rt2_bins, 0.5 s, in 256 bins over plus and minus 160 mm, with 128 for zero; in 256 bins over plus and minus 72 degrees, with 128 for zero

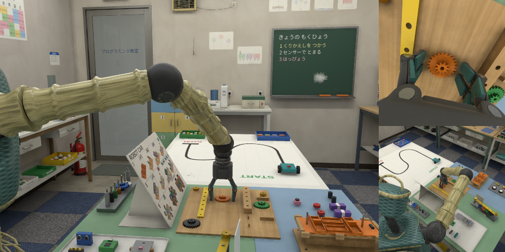R 871 -385 764, 0 0 -100, 68 -73 0, 78. Base. Camera -64 -1298 1309, 63 76 -18, 77 -64 -1

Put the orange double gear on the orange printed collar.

0 128 128 128 128 128 128 139 128 128 128
